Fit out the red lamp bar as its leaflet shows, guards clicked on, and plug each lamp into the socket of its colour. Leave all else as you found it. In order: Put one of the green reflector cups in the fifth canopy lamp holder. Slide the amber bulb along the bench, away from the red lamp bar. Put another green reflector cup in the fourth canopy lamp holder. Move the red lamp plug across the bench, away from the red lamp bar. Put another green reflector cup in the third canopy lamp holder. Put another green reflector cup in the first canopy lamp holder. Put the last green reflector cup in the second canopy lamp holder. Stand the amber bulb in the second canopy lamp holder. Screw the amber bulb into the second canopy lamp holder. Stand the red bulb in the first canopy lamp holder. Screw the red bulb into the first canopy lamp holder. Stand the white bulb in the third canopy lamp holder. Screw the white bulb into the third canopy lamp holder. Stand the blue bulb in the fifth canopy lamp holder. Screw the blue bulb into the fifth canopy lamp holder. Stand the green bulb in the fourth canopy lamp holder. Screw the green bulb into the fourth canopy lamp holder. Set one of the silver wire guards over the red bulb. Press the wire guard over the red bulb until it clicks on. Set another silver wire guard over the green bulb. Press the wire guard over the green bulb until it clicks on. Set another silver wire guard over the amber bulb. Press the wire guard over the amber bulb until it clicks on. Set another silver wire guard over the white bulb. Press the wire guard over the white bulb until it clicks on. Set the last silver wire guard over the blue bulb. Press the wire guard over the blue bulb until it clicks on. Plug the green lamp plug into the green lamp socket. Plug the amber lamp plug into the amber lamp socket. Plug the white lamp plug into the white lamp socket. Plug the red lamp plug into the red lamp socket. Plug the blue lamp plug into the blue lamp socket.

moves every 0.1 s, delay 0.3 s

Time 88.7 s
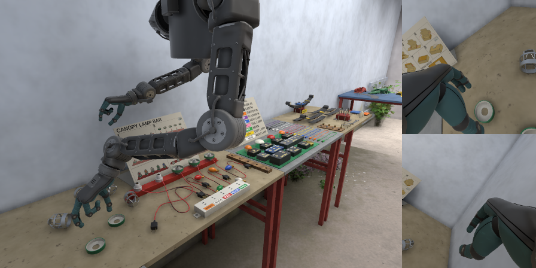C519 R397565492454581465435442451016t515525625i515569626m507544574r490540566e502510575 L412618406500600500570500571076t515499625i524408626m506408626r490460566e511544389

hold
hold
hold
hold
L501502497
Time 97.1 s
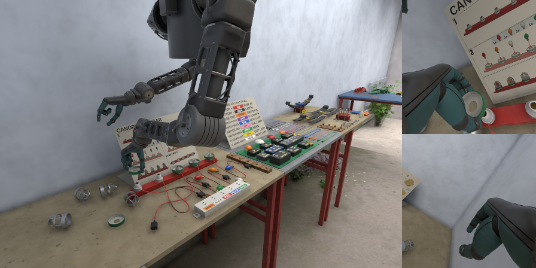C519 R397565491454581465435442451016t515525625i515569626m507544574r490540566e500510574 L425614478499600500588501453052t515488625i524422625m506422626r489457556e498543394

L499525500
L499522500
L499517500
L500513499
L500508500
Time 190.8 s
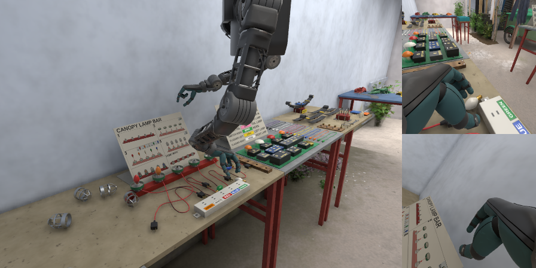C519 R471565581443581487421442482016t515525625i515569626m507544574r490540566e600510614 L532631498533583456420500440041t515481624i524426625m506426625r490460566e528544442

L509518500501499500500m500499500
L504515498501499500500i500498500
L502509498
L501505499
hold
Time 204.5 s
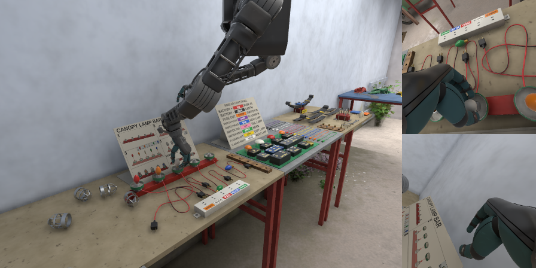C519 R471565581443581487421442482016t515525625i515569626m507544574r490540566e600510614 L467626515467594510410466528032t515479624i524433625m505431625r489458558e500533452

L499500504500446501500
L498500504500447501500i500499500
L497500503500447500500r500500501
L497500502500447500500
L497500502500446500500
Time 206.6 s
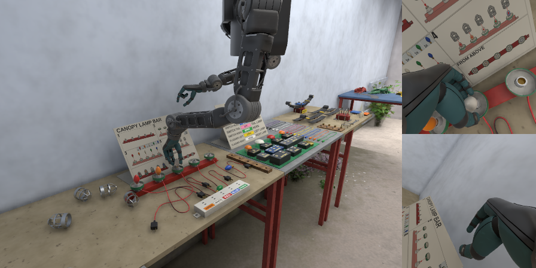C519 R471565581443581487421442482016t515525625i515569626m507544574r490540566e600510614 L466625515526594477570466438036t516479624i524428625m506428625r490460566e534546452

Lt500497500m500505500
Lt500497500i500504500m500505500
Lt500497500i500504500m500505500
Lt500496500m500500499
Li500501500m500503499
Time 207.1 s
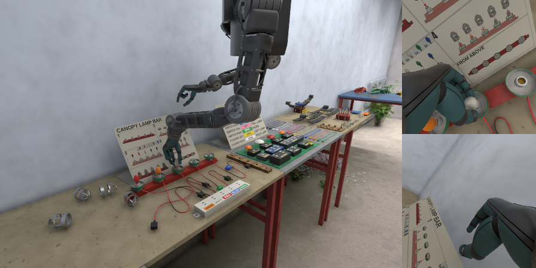C519 R471565581443581487421442482016t515525625i515569626m507544574r490540566e600510614 L466625515526594477570466438023t515473624i524434625m506436625r490460566e534546452

Lt501489497i499503499m500506497r500500498
Lt502484495i499507498m499510497r500500497
Lt501488496i499506498m499508497
Lt501487496i499507498m499509497r500500497
Lr500500497
Lm500508497
Lr500500497
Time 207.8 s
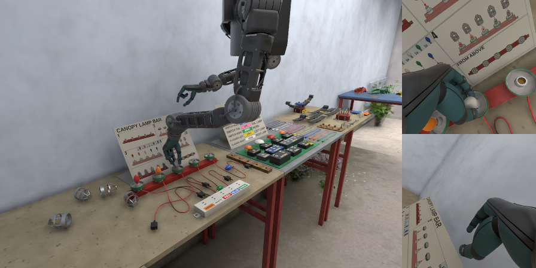C519 R471565581443581487421442482016t515525625i515569626m507544574r490540566e600510614 L466625515526594477570466438019t515471624i524436625m506438625r490460563e534546452

L500500500500501500500
L500500500500508500500r500499497
L501500501500517500500
L502500501500531500500
L503500501500543500500r500499498
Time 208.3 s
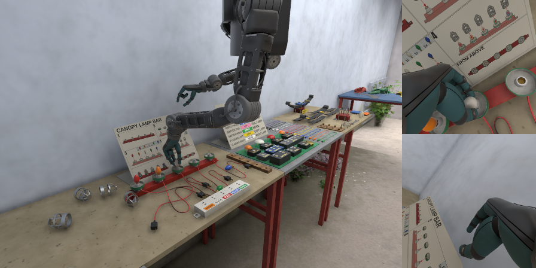C519 R471565581443581487421442482016t515525625i515569626m507544574r490540566e600510614 L466626515525594477569466437019t515471624i524436625m506438625r490460559e534546452

L504500501500552500500
L505500500500555499500
L505500499500557499500t499487496r500498499
L505500498500557499500
L505500497500557499500t500485496i499507498m500509497
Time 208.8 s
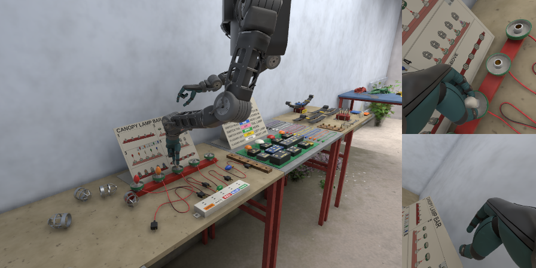C519 R471565581443581487421442482016t515525625i515569626m507544574r490540566e600510614 L466625516505594466516466407018t516470624i524436625m506438625r490458556e525544447

L505500497500557499500t501483495i499508498m500510496
L505500496500557499500t502481494i499509497m500511495
L504500495500557500500
L503500495500557500500
L503500494499557500500
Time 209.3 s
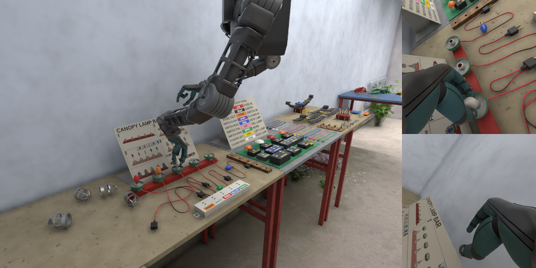C519 R471565582443581487421442482016t515525625i515569626m507544574r490540566e600510614 L467625516475594477432466435018t514470624i524437625m506438626r490456555e510538448

L502500494499557499500
L502500494499557499500
L501500494499555499500
L501500494499551500500
L500500495500539500500
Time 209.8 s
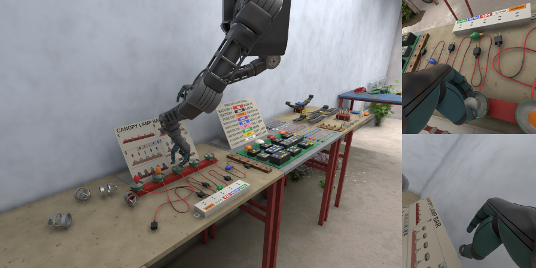C519 R471565582443581487421442482016t515525625i515569626m507544574r490540566e600510614 L467625516467594508409466521018t514471624i524438625m506438625r490456555e501533451

L501500495500527500500
L501500496499514500500
Li499506499m500508497
hold
hold
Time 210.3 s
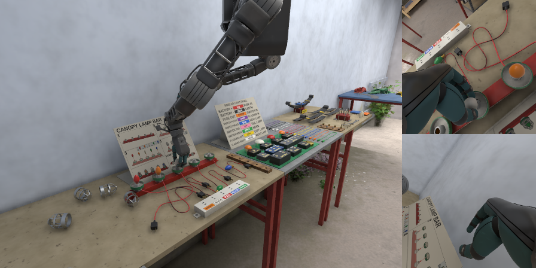C519 R471565582443581487421442482016t515525625i515569626m507544574r490540566e600510614 L466625515479594528443465575018t515472624i524439624m506439625r490456555e496530452

L502500497500497500500t500490497i499503498m500504498
L502500497500493500500t500499500i500500499m500500499
L502500497500483500500t500502500i500498500m500498500
L502499499499471500500t501503500i500495500m500495500
L502500501499458501500t501505499i500491500m500489500r500501503
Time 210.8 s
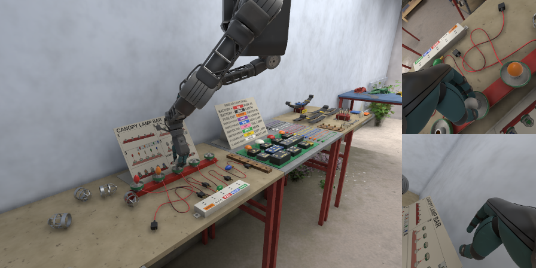C519 R471565582443581487421442482016t515525625i515569626m507544574r490540566e600510614 L467625515479594527443466575019t515473624i524439625m506439625r490456555e496529452

L501500503499450501500i500492500m500491500r500503506
L502500503500447501500i500495501r500503507
L500499504500446501500t500500501i500498501r500502507
L500499504500446501500t500499501
L499500504500446500500r500500503
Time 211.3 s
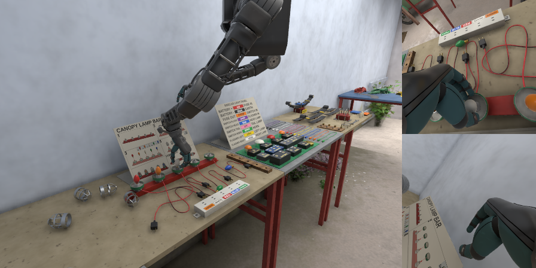C519 R471565581443581487421442482016t515525625i515569626m507544574r490540566e600510614 L467626515468594509410466528035t515479624i524430625m506429625r490459559e500532452

L499500504500447500500t500499500r500500502
L498500503500447500500
L498499503500446501500
L497500502500446501500
L497500502500447501500
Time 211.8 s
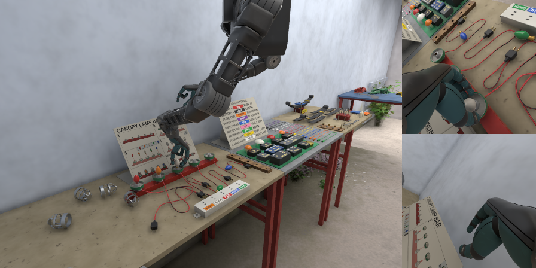C519 R471565581443581487421442482016t515525625i515569626m507544574r490540566e600510614 L467625515473594479424466445035t515479625i524429625m506428625r490460566e508537449

L497500502500447500500
L497500501500446500500
L497500500500446500500
L497499500500448501500
L497499499500452501500
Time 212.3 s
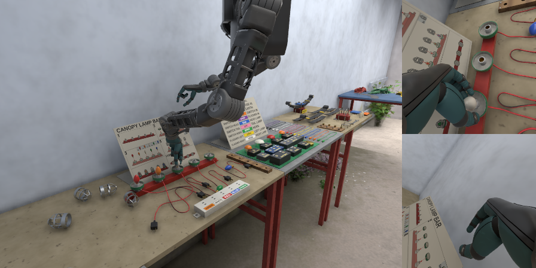C519 R471565581443581487421442482016t515525625i515569626m507544574r490540566e600510614 L467625515500594465499465406035t515478625i524429625m506428625r490460566e519542447

L498499500500463500500
L498500499500475500500
L499500500500488500500
hold
hold
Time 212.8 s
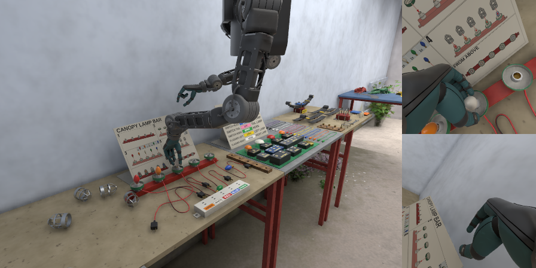C519 R471565582443581487421442482016t515525625i515569626m507544574r490540566e600510614 L466625515524594476566466433035t515478625i524429625m506428625r490460566e532546450

L500500500499500500500
hold
hold
hold
Lt500494500i500505500m500505500
hold
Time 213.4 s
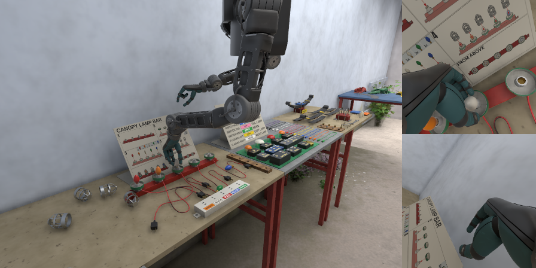C519 R471565581443581487421442482016t515525625i515569626m507544574r490540566e600510614 L466625515526594477570465438035t515478625i524429625m506428625r490460566e534546452

Li500505500m500505500
Lt500495500i500505500m500505500
Lt500495500i500505500m500505500
Lt500495500i500501500m500505500
Lt500496499i499503499m500502499
Lt501489497i499507498m500505498r500500498
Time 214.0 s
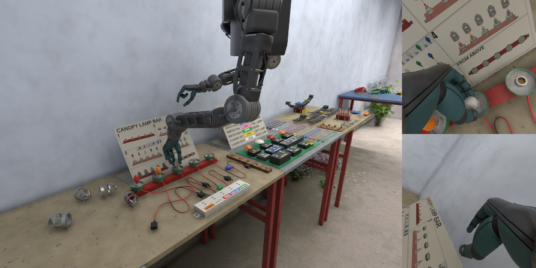C519 R471565581443581487421442482016t515525625i515569626m507544574r490540566e600510614 L466625515526594477570465438023t515472625i524434626m506434625r490460566e534546452

Lt502482494i498510497m499507496r500500497
Lt501486495i499508497m499506497
Lt501486496i499509498m500508498r500500497
Lt501486496m500507498r500500497
Lm500508498
Lt501485496r500500497
